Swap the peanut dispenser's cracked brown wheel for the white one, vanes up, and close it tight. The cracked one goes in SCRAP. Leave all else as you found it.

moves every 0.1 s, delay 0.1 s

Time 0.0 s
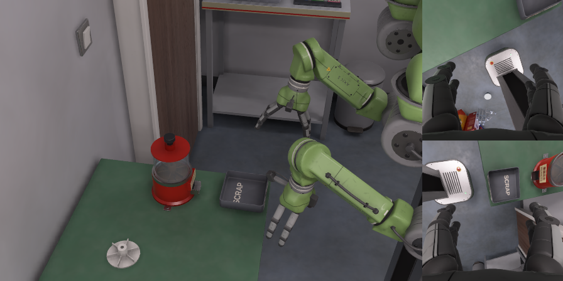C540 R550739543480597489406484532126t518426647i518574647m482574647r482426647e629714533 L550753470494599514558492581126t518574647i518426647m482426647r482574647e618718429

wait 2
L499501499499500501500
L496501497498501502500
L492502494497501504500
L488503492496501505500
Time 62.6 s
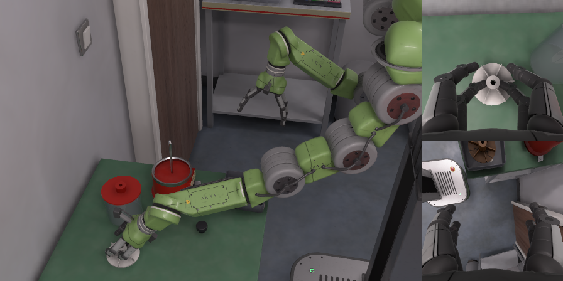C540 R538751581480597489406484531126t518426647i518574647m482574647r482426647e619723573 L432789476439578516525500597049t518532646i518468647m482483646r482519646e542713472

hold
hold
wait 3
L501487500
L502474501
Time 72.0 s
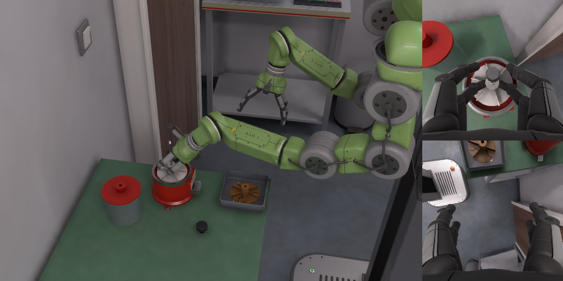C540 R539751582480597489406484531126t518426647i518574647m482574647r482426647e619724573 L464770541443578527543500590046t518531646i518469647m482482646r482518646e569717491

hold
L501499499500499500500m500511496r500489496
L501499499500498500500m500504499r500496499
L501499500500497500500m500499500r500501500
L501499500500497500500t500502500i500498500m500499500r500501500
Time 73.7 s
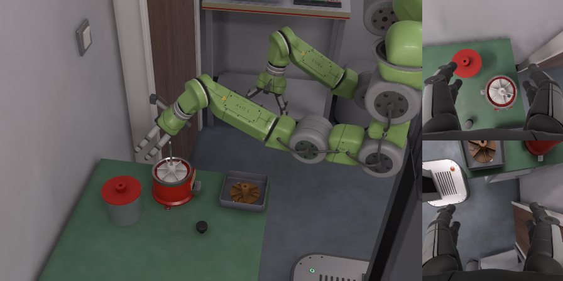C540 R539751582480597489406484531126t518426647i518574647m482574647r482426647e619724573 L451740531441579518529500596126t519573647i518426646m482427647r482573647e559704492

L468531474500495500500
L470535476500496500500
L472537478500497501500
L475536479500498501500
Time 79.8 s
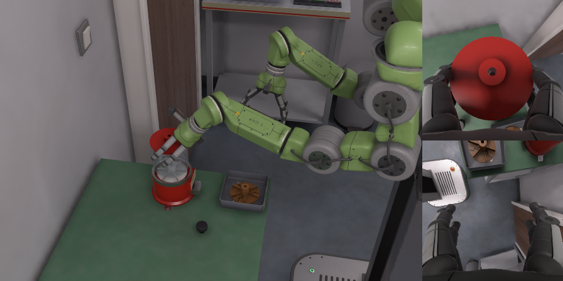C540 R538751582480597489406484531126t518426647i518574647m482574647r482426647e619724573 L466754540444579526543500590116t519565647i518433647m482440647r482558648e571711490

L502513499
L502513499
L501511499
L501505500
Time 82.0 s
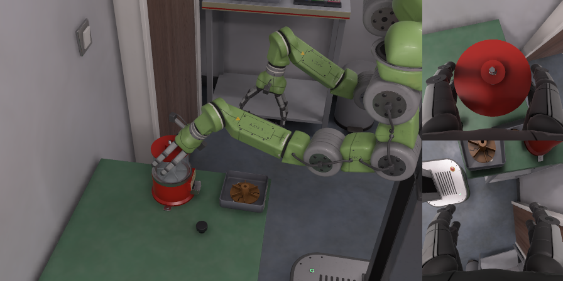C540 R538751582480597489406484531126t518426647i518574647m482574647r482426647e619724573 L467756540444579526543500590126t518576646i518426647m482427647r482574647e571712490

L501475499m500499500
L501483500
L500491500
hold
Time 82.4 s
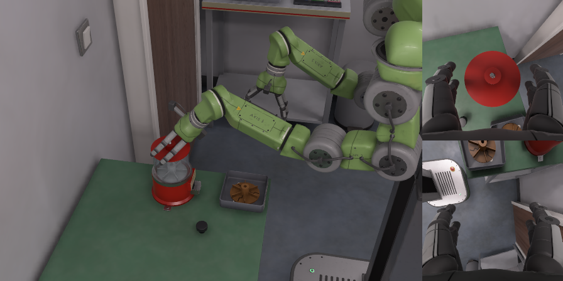C540 R539751582480597489406484531126t518426647i518574647m482574647r482426647e619724573 L467747540444579526543500590126t518574646i518426647m482426647r482574647e570709490

hold
L501499499
L502498499t500496500i500503500m500503500r500497500
L506493497t500491500i500508500m500509500r500492500
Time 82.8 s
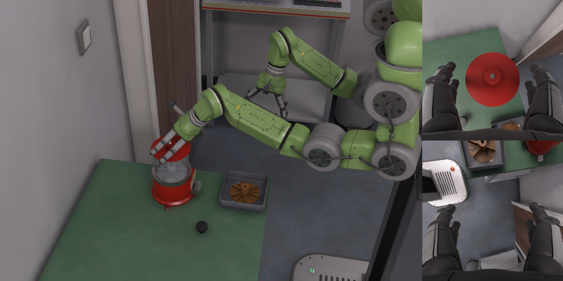C540 R538751582480597489406484531126t518426647i518574647m482574647r482426647e619724573 L467747540444579526543500590126t518573646i518427647m482427647r482573647e570709490

L511487494500500499500t500488500i500511500m500511500r500488500
L514485491499499498500t500489500i500511500m500511500r500489500
L515486489498499497500t500492500i500511499m500511499r500489499
L517488486497499496500t500495500i500511500m500511500r500489500
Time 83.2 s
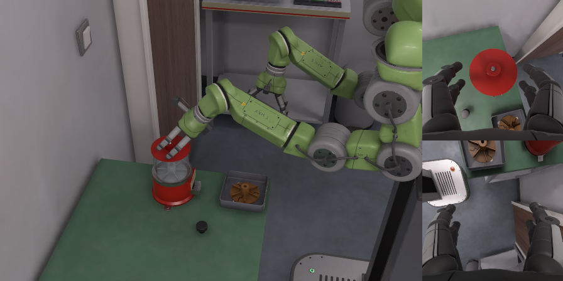C540 R539751582480597489406484531126t518426647i518574647m482574647r482426647e619724573 L471742537446580525542500591104t518560647i518440647m482439647r482560647e573708489

L519491483496499494500t500496500i500511500m500511500r500489500e506499496
L519497480495499492500t500495500i500512500m500512500r500488500
L517505478495498491500t500493500i500511500m500511500r500488500
L515513477494498489500t500492500i500512500m500512500r500488500
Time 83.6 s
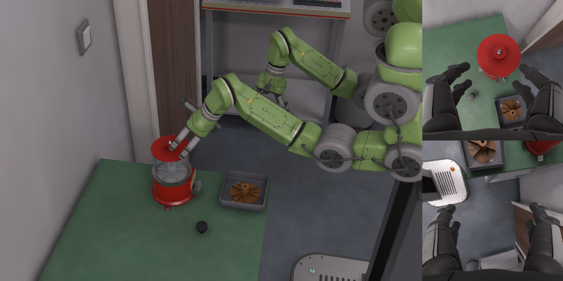C540 R539751582480597489406484531126t518426647i518574647m482574647r482426647e619724573 L479739529453586519541502591083t518553647i518454647m482454647r482546647e576707487

L514519476493498488500t500491500i500512500m500512500r500488500
L511523477494498488500t500491500i500512500m500512500r500488500
L508527478494498487500t500491500i500512500m500512500r500488500
L506529479494498487500t500490500i500505500m500505500r500495500
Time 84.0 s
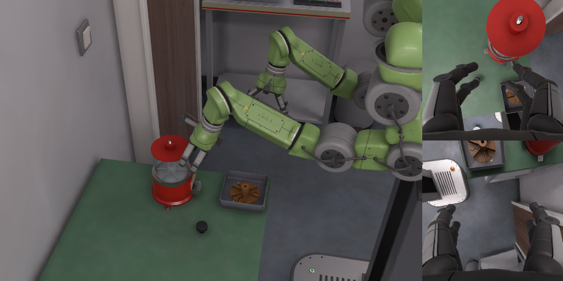C540 R539751582480597489406484531126t518426647i518574647m482574647r482426647e619724573 L485749519469594510538503592058t518542647i518468647m482468647r482531647e576706486

L505530480495499488500t500488500i500505500m500505500r500495500
L505531480496499489500t500488500
L504531481497498490500t500498500i500506499m500506499r500494499
L504532482497498492500t500496498i500511497m500511497r500490497
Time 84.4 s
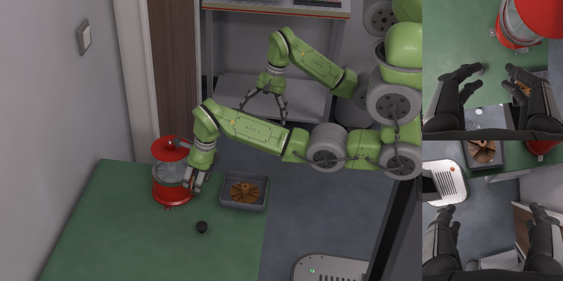C540 R538751582480597489406484531126t518426647i518574647m482574647r482426647e619724573 L488763510486599503537502593037t518528647i518474647m482474647r482525647e570706486

L503531483498499493500t500499500i500501500m500501500r500499500
L503530483499500494500t500494499i500503499m500503499r500498499
L503528484499500496500t500498501i500495502m500495502r500506502
L503524487499499497500i500496501m500496501r500504501
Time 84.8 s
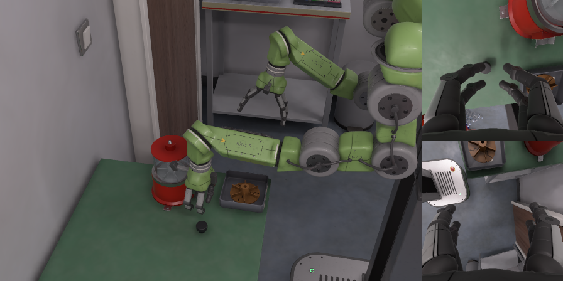C540 R539751582480597489406484531126t518426647i518574647m482574647r482426647e619724573 L489777502497600501536500593029t518525646i518480646m482479646r482520645e566708485

L502519489r500504501
L502515491i500498500
L502512493500500500500
L502507496
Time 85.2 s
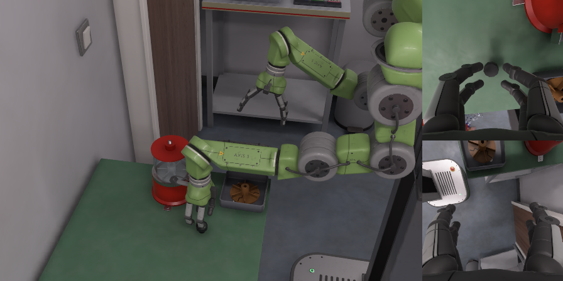C540 R539751582480597489406484531126t518426647i518574647m482574647r482426647e619724573 L490785498500600500535500594033t518525647i518475647m482475647r482525647e565711484

hold
hold
hold
L500507500
L500514500
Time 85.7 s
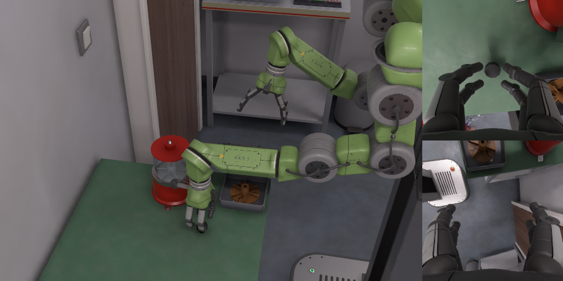C540 R539751582480597489406484531126t518426647i518574647m482574647r482426647e619724573 L490786497500600500535500594034t518525647i518475647m482475647r482525647e565712483

L501517500
L501515500
L501508500
hold
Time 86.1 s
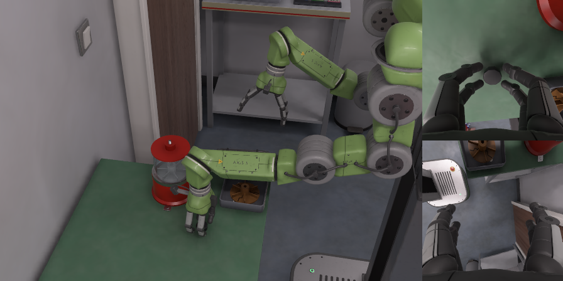C540 R538751582480597489406484531126t518426647i518574647m482574647r482426647e619724573 L490793498500600500535500594034t518525647i518475647m482475647r482525647e564714483

hold
L501500500500499500500t500497500i500503500m500503500r500497500
L501500500500498500500t500495500i500505500m500505500r500495500
L501499500500497500500t500495500i500505500m500505500r500495500
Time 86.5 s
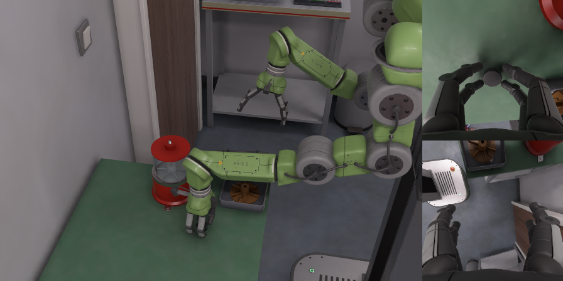C540 R539751582480597489406484531126t518426647i518574647m482574647r482426647e619724573 L490794498500600500535500594032t518524647i518476647m482476647r482524647e564714483

L501499500500497500500t500495500i500505500m500505500r500495500
L501499500500497500500t500495500i500505500m500505500r500495500
L501499500500497500500t500495500i500505500m500505500r500495500
L501500499500497500500t500495500i500505500m500505500r500495500
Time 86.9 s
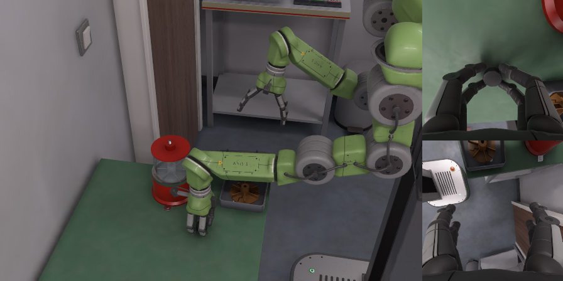C540 R538751582480597489406484531126t518426647i518574647m482574647r482426647e619724573 L490794498500600500530500595019t518517647i518482647m482482647r482518647e564714483

L501500499500497500500t500499500i500501500m500501500r500499500
L501500500500498500500t500495498i500508497m500509497r500492497
L501497500500498500500t500490495i500515493m500516493r500485493
L500485500t500486494i500520491m500521491r500480491
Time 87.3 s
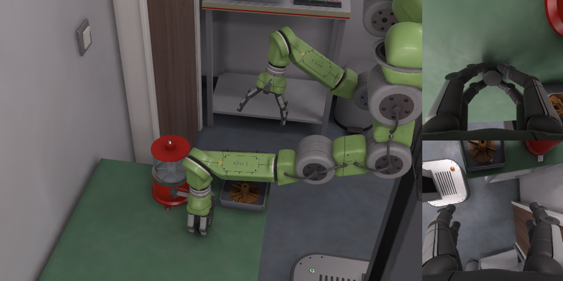C540 R539751582480597489406484531126t518426647i518574647m482574647r482426647e619724573 L490794498500600500526500596015t518515647i518484647m482484647r482516647e564714483

L500470501500499500500i500518492m500519491
L499454504500498500500m500518492
L497443508500498500500
L493438514500497500500
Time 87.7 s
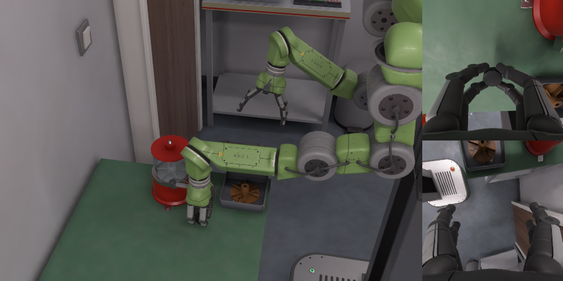C540 R538751581480597489406484531126t518426647i518574647m482574647r482426647e619724573 L489782498500600500524500597010t519513646i518486646m482486646r482514646e565709484

L490439520500496499500
L485441528500494499500
L482445533500493499500
L480451539500493500500
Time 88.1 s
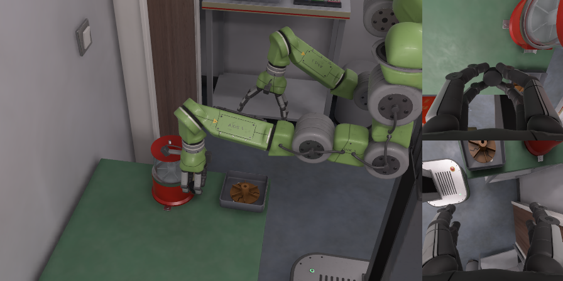C540 R539751581480597489406484531126t518426647i518574647m482574647r482426647e619724574 L485756507500600500518500598010t519513646i518486646m482486646r482514646e559696487

L478457543500493500500
L475464548500493500500
L474473550500493500500
L477487544501495501500
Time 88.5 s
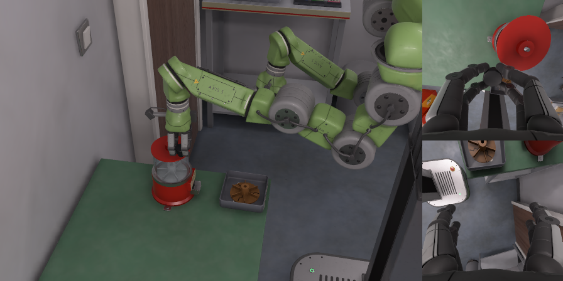C540 R539751582480597489406484531126t518426647i518574647m482574647r482426647e619724573 L472736528501600499505501600010t519513646i518486646m482486646r482514646e541677501

L482501534501497501500
L490511518
L497513505
L500509499
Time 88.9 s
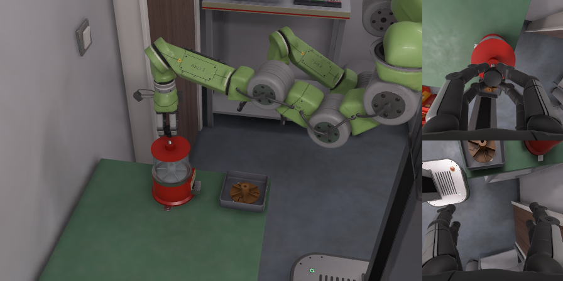C540 R538752582480597489406484531126t518426647i518574647m482574647r482426647e619724573 L466736540501600499501501600010t519513646i518486646m482486646r482514646e535674507

L501503498
hold
L501500499500500501500
hold
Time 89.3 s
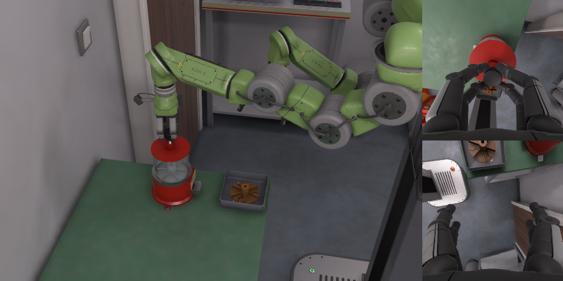C540 R539751582480597489406484531126t518426647i518574647m482574647r482426647e619724573 L466739540501600500501500600010t519513646i518486646m482486646r482514646e535676507

Le497525502
hold
L501499499
hold
L501501499
L502503498
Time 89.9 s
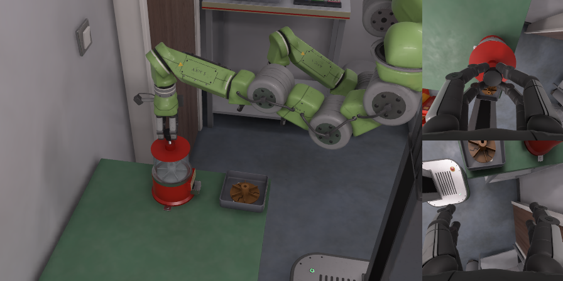C540 R539751582480597489406484531126t518426647i518574647m482574647r482426647e619724573 L465739540500600500501500600010t519513646i518486646m482486646r482514646e535676507

L502503498
L501503499
L501503499
L501503499
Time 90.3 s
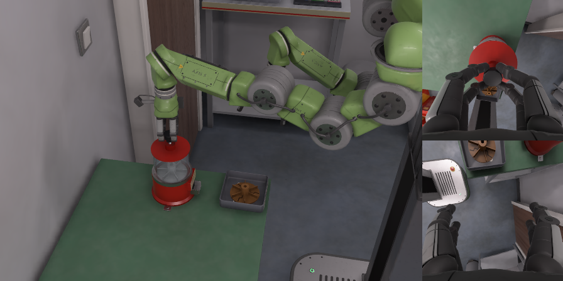C540 R539751582480597489406484531126t518426647i518574647m482574647r482426647e619724573 L466741540500600500501500600010t519513646i518486646m482486646r482514646e536677507

L501504499
L501503499
L501502499
hold
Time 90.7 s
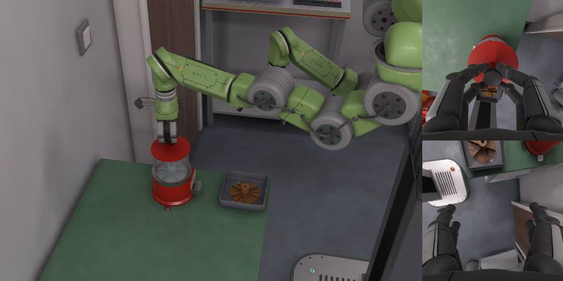C540 R539751582480597489406484531126t518426647i518574647m482574647r482426647e619724573 L466742540500600500501500600009t519512646i518487645m482486646r482514646e536678507

Lt499489495i501516493m501518492r501482492
Li501516493m501518492r501482492
L501500499500502500500i501516493m501518492r501482492
L501500499500514500500i501516493m501518492r501482493
L501501499500529500500i501516493m501518492r501482492
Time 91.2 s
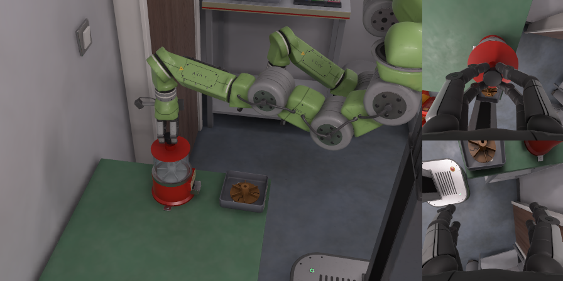C540 R539751582480597489406484531126t518426647i518574647m482574647r482426647e619724573 L466742540500600500505500600009t519512646i518487645m482486646r482514646e536678507

L501501499500544500500i501516493m501518492r501482492
L501501499500554500500i501516493m501518492r501482492
L501501499500558500500i501516493m501518492r501482492
L501501499500559500500i501516493m501518492r501482492
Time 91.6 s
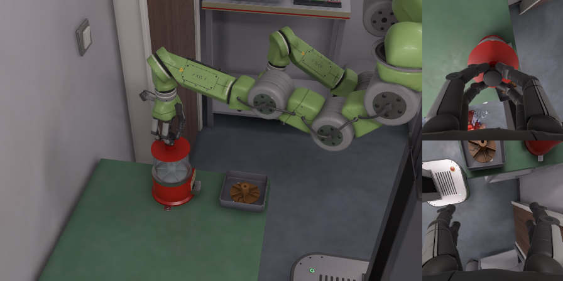C540 R539751582480597489406484531126t518426647i518574647m482574647r482426647e619724573 L466743540500600500568500574009t519512646i518487645m482486646r482514646e536682507

L501500499500559500500i502516493m501518492r501482492
L500501499500560500500i502516493m502518492r502482492
L500501499500560500500i502516493m502518492r502482492
L501500499500559500500t498489495i502516494m502517493r502482493
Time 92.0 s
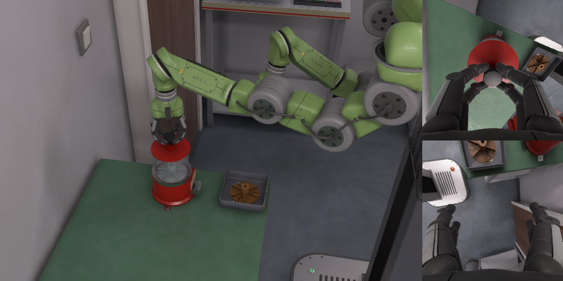C540 R539751582480597489406484531126t518426647i518574647m482574647r482426647e619724573 L466743540500600500600500493009t519512646i518487645m482487646r482514646e535686507

L500501499500559500500i502516493m502517492r502482492
L500501499500559500500i502516493m502517492r502482492
L500500499500559500500i502515494m502517493r502482493
L500501499500559500500i502515493m502517492r502482492
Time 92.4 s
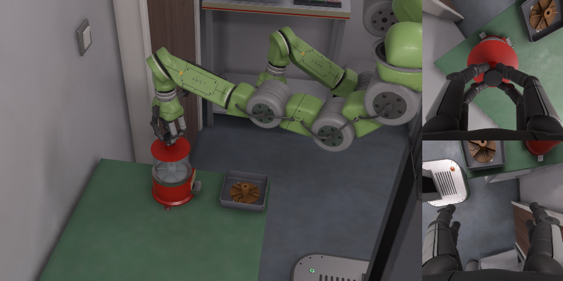C540 R539751582480597489406484531126t518426647i518574647m482574647r482426647e619724573 L466743540500600500557500418009t519512646i518487645m482486646r482514646e535689507

L500501499500559500500i502515493m502517492r502482492
L500501499500559501500i502515493m502517492r502482492
L500501499500559501500i502516494m502517493r502482493
L500500499500558500500i502516494m502518493r502482493
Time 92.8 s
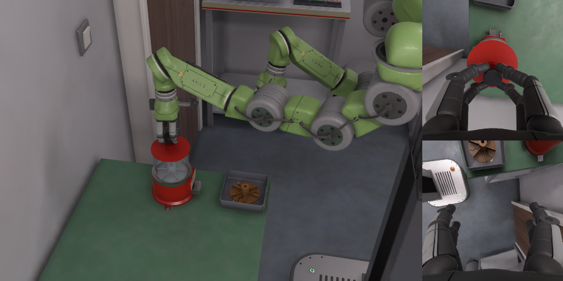C540 R539751582480597489406484531126t518426647i518574647m482574647r482426647e619724573 L466743540500600500483500402009t519512646i518487645m482486646r482514646e535691507

L500501499500559500500i502516493m502518492r502482492
L500501499500559500500i502516493m502518492r502483492
L500501499500559500500i502516493m502518492r502483493
L501501500500559500500i502516493m502518492r502483493
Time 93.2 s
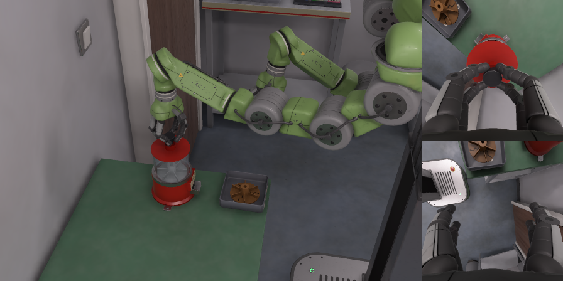C540 R539751582480597489406484531126t518426647i518574647m482574647r482426647e619724573 L466743540500600500413500452009t519512646i518487646m482486646r482514646e534694507

L501500500500559500500i502516493m502518492r502483493
L501501499500559500500i502516493m502518492r502483493
L501501499500559500500i502516493m502518492r502483493
L501501499500555500500i502516493m502518492r502483493
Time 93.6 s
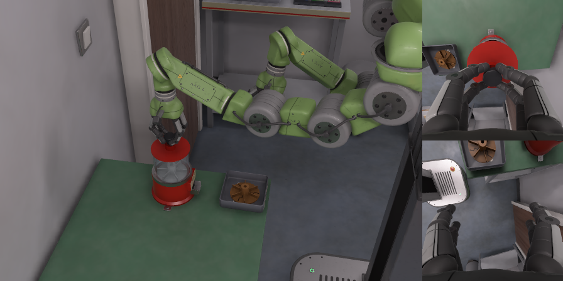C540 R539751582480597489406484531126t518426647i518574647m482574647r482426647e619724573 L466743540500600500407500538009t519512646i518487646m482486646r482514646e534696508

L501501499500534500500i502516493m502518492r502483493
L501501499500512500500i502516493m502518492r502483493
Li502516493m502518492r502483493
Li502516493m502518492r502483493
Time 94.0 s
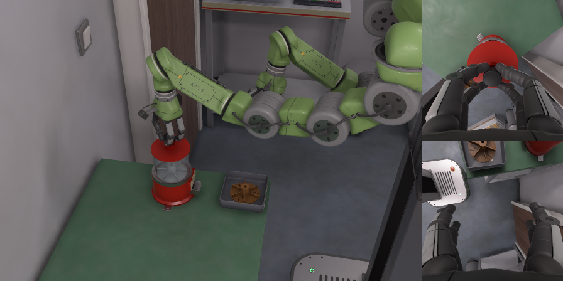C540 R539751582480597489406484531126t518426647i518574647m482574647r482426647e619724573 L466743540500600500439501579009t519512646i518487646m482486646r482514646e533697508

L501499499500500500500i502516493m502518492r502483493
Li502516493m502518492r502483493
Li502516493m502518492r502483492
Li502516493m502518491r502483492
Lt499491496i502514494m502516493r502485494
L501500499500499500500t500496499i501506498m501507498r501494498
L501500499500497500500t500501500i500499500m500500501r500501500
